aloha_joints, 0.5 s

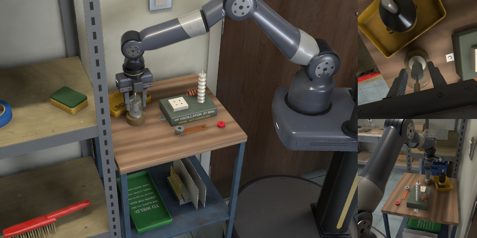R joints -7 59 49 0 72 74, 662 75 68, 0 1 -100, -92 -38 0, 45. Torso joints 514. Base. Camera 536 1279 954, -1 -79 -62, -100 0 2
[-0.120, 1.022, 0.864, 0.007, 1.255, 1.298, 0.41, 0.514, 0.000, 0.000, 0.000]

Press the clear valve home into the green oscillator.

[-0.115, 0.884, 0.889, 0.007, 1.367, 1.293, 0.32, 0.514, 0.000, 0.000, 0.000]
